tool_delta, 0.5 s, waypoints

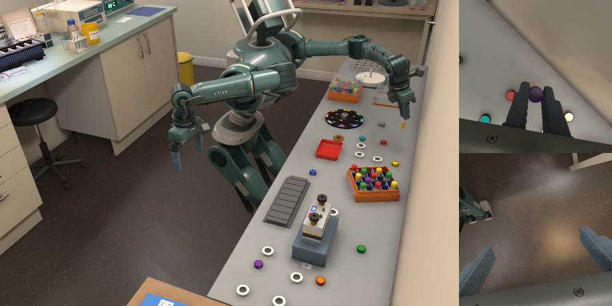R -161 723 1084, 0 100 0, -48 0 -88, 110. L 610 766 1376, 32 95 5, 14 0 -99, 17. Base. Camera 915, -3 55 84, 100 5 0

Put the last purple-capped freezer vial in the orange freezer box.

R500500500 L500500500500500500495 B497421460
